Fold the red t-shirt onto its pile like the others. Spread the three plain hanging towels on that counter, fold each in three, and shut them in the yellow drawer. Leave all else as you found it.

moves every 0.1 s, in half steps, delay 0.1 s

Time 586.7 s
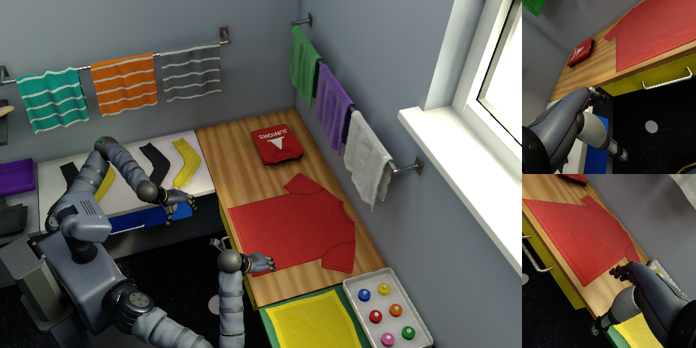C546 R490877494500600500575500566096t515488623i521606624m504606625r487607622l472604602e471877413 L421885564500600500425500434096t515512623i521394624m504394625r487393622l472396602e351843611

hold
E500490
E500465
E500432
E501404
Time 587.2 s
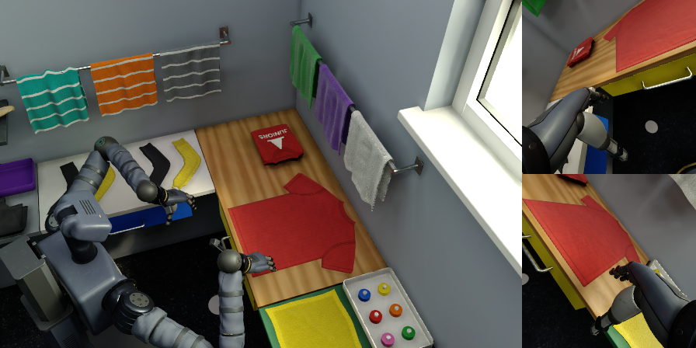C546 R490877494500600500575500566096t515488623i521606624m504606625r487607622l472604602e471877413 L421885564500600500425500434096t515512623i521394624m504394625r487393622l472396602e351843611

E501390
E501396
E500420
hold
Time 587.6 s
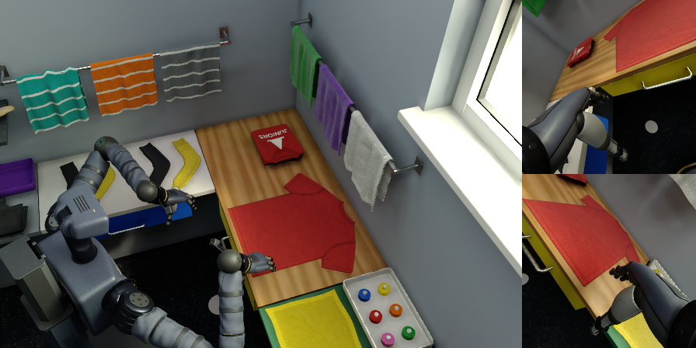C546 R490877494500600500575500566096t515488623i521606624m504606625r487607622l472604602e471877413 L421885564500600500425500434096t515512623i521394624m504394625r487393622l472396602e351843611

hold
hold
hold
hold
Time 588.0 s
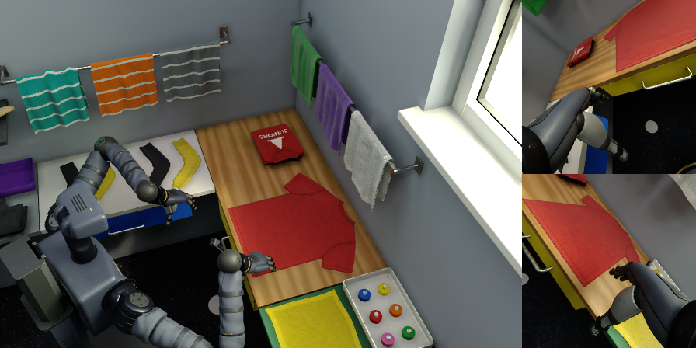C546 R490877494500600500575500566096t515488623i521606624m504606625r487607622l472604602e471877413 L421885564500600500425500434096t515512623i521394624m504394625r487393622l472396602e351843611

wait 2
E505502
E524508
E553517
E587528
E615537
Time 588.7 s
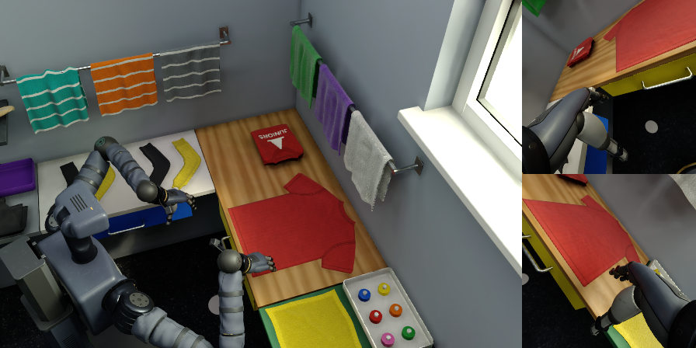C546 R490877494500600500575500566096t515488623i521606624m504606625r487607622l472604602e471877413 L421885564500600500425500434096t515512623i521394624m504394625r487393622l472396602e351843611

E634543
E640545
E634543
E615537
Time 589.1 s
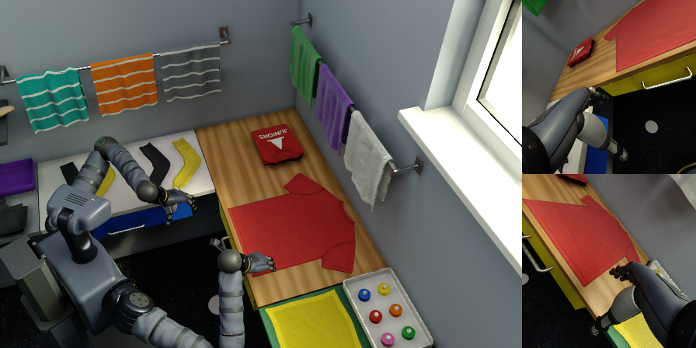C546 R490877494500600500575500566096t515488623i521606624m504606625r487607622l472604602e471877413 L421885564500600500425500434096t515512623i521394624m504394625r487393622l472396602e351843611

E585527
E549516
hold
hold
